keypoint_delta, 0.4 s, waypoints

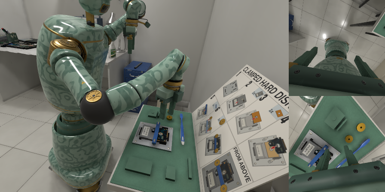R 115 340 503, 0 100 0, 75 0 67, 42. L -62 170 878, 0 100 0, -5 0 -100, 110. Base. Camera 397, 3 47 88, 100 -7 0

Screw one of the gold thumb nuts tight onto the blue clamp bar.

R522501537527500483475499517 L500501500 B500500500
